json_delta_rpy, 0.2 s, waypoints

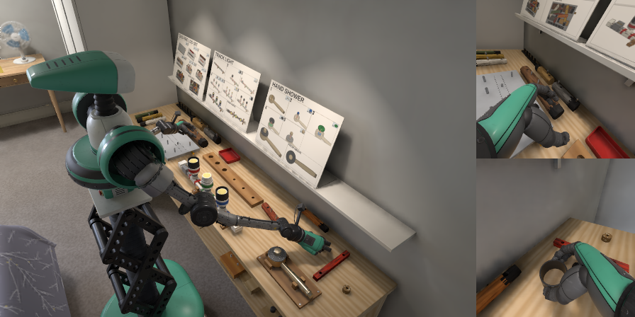R 626 -488 30, 60 23 -77, 35 -94 0, 52, tips 15 13 124, 24 80 125, 6 81 125, -10 40 64, -22 39 58. L 498 418 150, 73 -27 -63, -34 -94 0, 66, tips 15 -6 124, 24 -87 125, 7 -88 125, -10 -40 66, -21 -39 59. Base. Camera -154 -1060 1096, 44 69 -58, 84 -54 1

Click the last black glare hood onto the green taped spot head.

{"right": {"position": {"x": -0.2, "y": 1.4, "z": 1.7}, "grip": 0.38, "thumb": {"thumb_x": 3.7, "thumb_y": 42.1, "thumb_z": -13.9}, "index": {"index_x": -2.0, "index_y": -21.0, "index_z": -4.0}, "middle": {"middle_x": 0.0, "middle_y": -21.1, "middle_z": -6.8}, "ring": {"ring_x": 0.0, "ring_y": 0.0, "ring_z": -3.0}, "little": {"little_x": 1.1, "little_y": 0.0, "little_z": -1.9}}, "left": {"position": {"x": -0.1, "y": 0.0, "z": 0.0}, "thumb": {"thumb_x": -0.1, "thumb_y": -0.2, "thumb_z": 0.0}, "index": {"index_x": -0.1, "index_y": 0.2, "index_z": 0.0}, "middle": {"middle_x": 0.0, "middle_y": 0.2, "middle_z": 0.0}, "ring": {"ring_x": 0.0, "ring_y": 0.1, "ring_z": -0.6}, "little": {"little_x": 0.8, "little_y": -0.1, "little_z": 0.2}}, "base": {"forward": 0.0, "left": -0.2, "turn_left": 0.0}}
